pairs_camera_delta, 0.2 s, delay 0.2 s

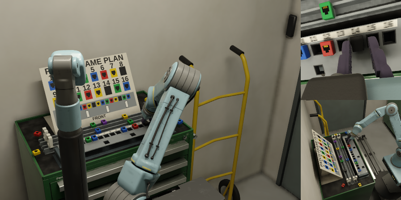R -25 89 1614, -28 52 80, 86 -23 45, 27. Base. Camera 886, 1 -89 -46

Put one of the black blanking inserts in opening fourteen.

position x=+3 y=-8 z=-3 rotation rx=-1.1 ry=-0.1 rz=-0.9 grip=+6
